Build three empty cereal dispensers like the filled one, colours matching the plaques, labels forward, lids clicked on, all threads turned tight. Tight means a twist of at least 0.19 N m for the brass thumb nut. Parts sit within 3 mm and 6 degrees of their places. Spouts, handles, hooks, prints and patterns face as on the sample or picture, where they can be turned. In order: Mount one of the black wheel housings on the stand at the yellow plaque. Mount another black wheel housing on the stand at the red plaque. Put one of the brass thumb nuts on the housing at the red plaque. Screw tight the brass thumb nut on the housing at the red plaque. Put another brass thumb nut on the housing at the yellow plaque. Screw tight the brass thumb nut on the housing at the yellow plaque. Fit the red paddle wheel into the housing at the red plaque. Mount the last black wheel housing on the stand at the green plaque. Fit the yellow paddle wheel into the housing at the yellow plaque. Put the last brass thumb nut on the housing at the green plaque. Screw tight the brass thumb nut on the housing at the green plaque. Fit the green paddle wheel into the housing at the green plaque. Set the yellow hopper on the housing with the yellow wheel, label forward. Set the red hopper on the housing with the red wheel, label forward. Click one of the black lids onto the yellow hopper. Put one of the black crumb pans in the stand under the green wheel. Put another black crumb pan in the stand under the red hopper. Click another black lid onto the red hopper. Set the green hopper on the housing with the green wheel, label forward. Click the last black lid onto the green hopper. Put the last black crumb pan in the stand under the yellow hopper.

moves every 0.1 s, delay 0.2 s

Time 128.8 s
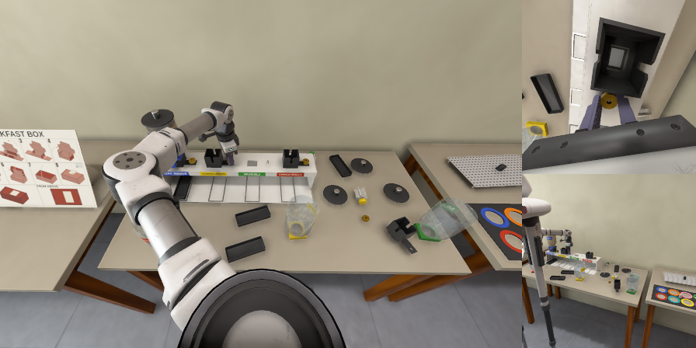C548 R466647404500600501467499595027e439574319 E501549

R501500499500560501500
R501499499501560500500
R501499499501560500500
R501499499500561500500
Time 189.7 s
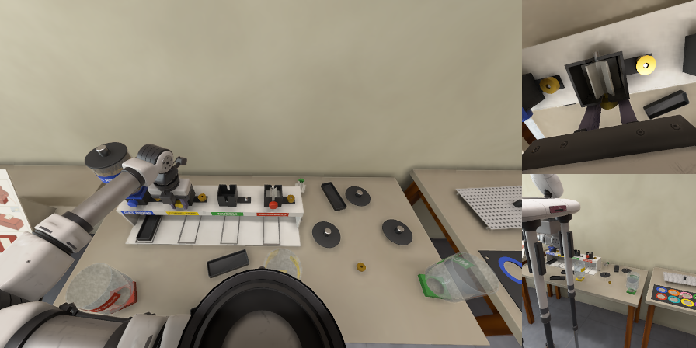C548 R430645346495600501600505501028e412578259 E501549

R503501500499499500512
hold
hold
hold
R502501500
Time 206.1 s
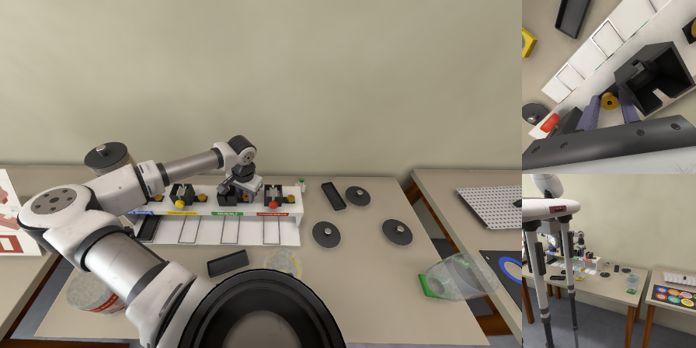C548 R486647357499600501407499538034e422573296 E501549

R500500500500441499500
R499500500500440500500
R499501500500440500500
R500500500500440499500
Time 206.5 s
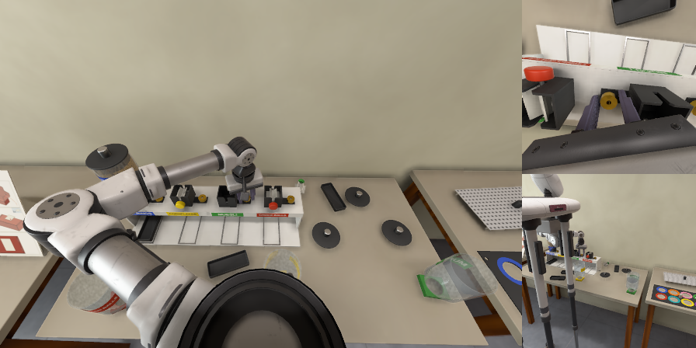C548 R486648357499600501410500457034e422576296 E501549

R501500500500441499500
R500500500500441499500
R500500501500441499500
R500500500500440499500
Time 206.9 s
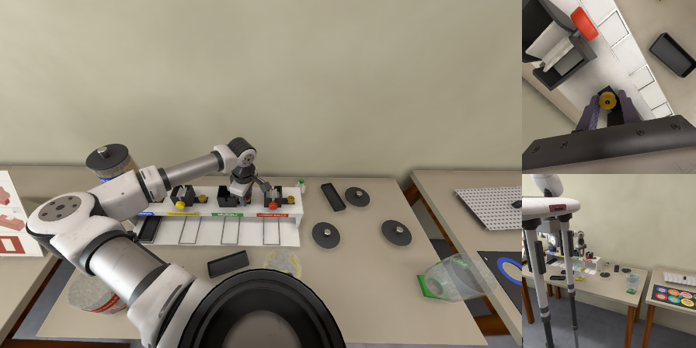C548 R486649357499600501482501402034e422578296 E501549

R500500500500440500500e500507500
R500500500500441500500
R500500500500441499500
R500499500500440499500
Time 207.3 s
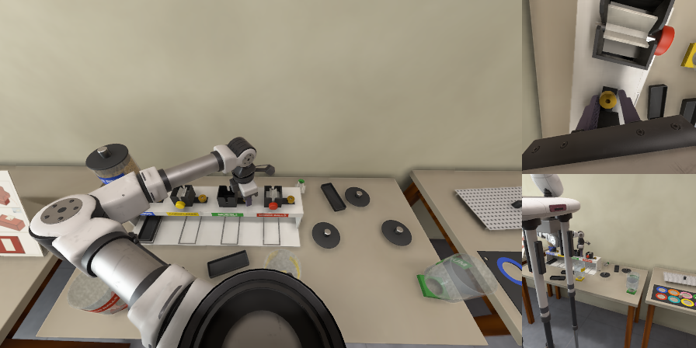C548 R486648357499600501552501415034e422579295 E501549

R500500500500440499500e500508499
R500501500500441500500
R500501500500441499500
R500500500500441499500
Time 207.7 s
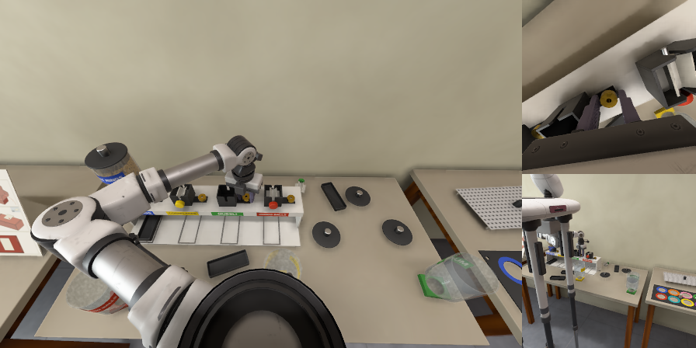C548 R486647357499600501598501482034e421581295 E501549

R500500500500440499500e501511499
R500500500499440500500
R500500500499440500500
R500500500500441500500
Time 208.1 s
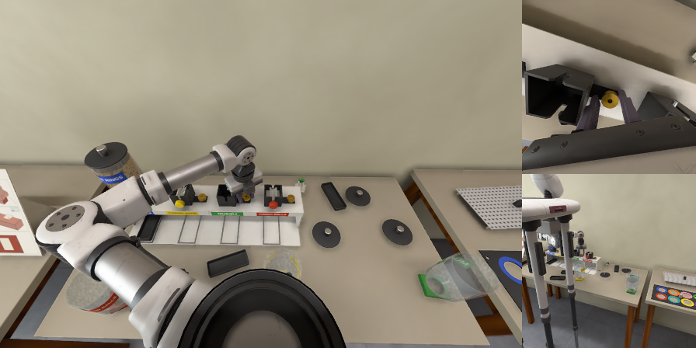C548 R486647357499600501579500561034e421584294 E501549

R501500500500441499500
R500500500500441499500
R500500500500444500500e501511499
R500500500500464500500
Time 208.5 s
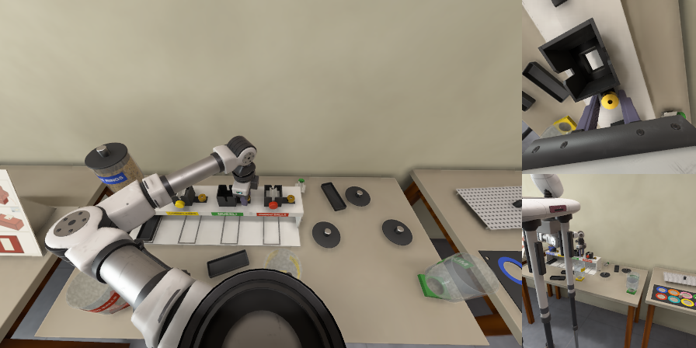C548 R486647357499600501508499600034e422588294 E501549

R500500500500485500500
hold
R500500500500500500483
hold
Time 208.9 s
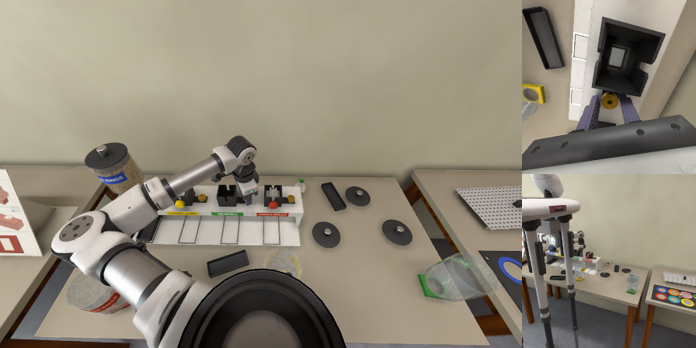C548 R486647357499600501456499590034e422591294 E501549

hold
hold
hold
hold
hold
